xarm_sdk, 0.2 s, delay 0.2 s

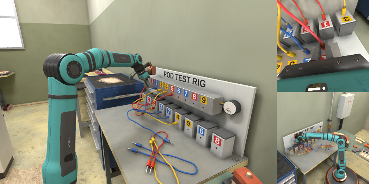R 799 134 193, 45 -18 -87, 36 93 0, 14. Camera -61 -607 479, 68 68 -28, 70 -71 -2
arm.set_servo_cartesian([799.4, 134.4, 193.3, -179.7, 29.2, 159.0])
arm.set_gripper_position(111)

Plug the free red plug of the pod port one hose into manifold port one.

arm.set_servo_cartesian([820.2, 126.5, 193.0, -180.1, 31.1, 158.7])
arm.set_gripper_position(3)
